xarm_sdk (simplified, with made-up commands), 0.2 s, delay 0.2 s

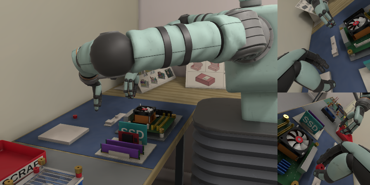R 444 -117 109, 1 0 -100, 22 97 0, 11, tips 13 26 104, 20 49 105, 6 52 106. L 497 99 130, 0 0 -100, -35 94 0, 28, tips 13 -19 105, 20 -60 106, 6 -59 105. Base. Camera 82 979 449, 28 -92 -27, -96 -29 0
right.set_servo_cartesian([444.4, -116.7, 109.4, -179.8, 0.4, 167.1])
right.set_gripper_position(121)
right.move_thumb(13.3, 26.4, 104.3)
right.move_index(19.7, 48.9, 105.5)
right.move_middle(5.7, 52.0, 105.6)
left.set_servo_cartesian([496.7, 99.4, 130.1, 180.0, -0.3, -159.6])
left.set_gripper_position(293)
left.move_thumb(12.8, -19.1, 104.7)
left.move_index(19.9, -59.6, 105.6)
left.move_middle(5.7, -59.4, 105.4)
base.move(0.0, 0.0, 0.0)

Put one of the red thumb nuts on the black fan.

right.set_servo_cartesian([401.5, -94.5, 104.1, -180.3, -0.4, 174.3])
right.set_gripper_position(0)
right.move_thumb(13.2, 30.8, 103.3)
right.move_index(19.3, 47.8, 105.1)
right.move_middle(5.5, 49.1, 104.5)
left.set_servo_cartesian([496.6, 99.6, 130.3, 180.0, -0.2, -159.6])
left.set_gripper_position(295)
left.move_thumb(13.1, -18.4, 105.0)
left.move_index(19.6, -60.0, 105.9)
left.move_middle(5.6, -59.5, 105.3)
base.move(0.1, 0.1, 0.0)
